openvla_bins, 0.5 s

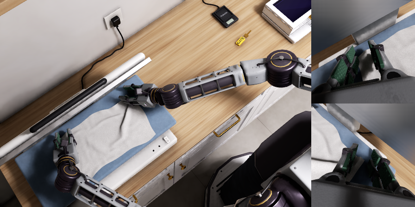R -117 -37 1391, -77 -4 64, 34 -88 34, 37. L -363 137 1331, -26 -52 81, 94 -33 9, 37. Camera 1377, -4 -38 -93

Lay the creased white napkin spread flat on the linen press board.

182 122 91 125 136 125 174 153 133 79 105 110 164 91
